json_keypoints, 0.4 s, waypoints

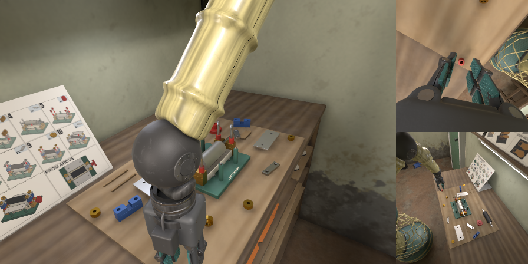R 662 96 68, 0 0 -100, -100 -8 0, 34. Base. Camera 519 302 464, 38 -79 -48, -91 -40 -5
{"arm": {"points": [662.1, 96.3, 188.4, 688.9, 98.2, 68.4, 635.2, 94.1, 68.4]}, "base": [0.0, 0.0, 0.000]}

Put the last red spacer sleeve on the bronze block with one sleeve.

{"arm": {"points": [661.4, 96.8, 179.9, 688.8, 99.1, 60.0, 635.1, 95.1, 59.8]}, "base": [0.1, 0.0, 0.000]}
